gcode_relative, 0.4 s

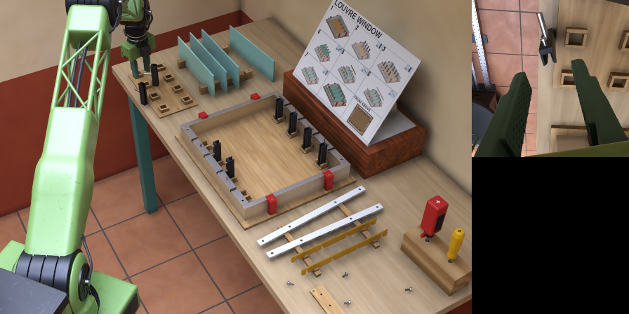R 1006 327 119, 0 0 -100, 94 -34 0, 40. Base. Camera -576 -706 1493, 67 29 -69, 39 -92 -1

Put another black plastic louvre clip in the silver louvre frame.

G91 G1 X0.8 Y0.0 Z0.1 A-0.1 B-0.2 C0.0 S40.4
M100 (base) -1.7 -2.4 0.3
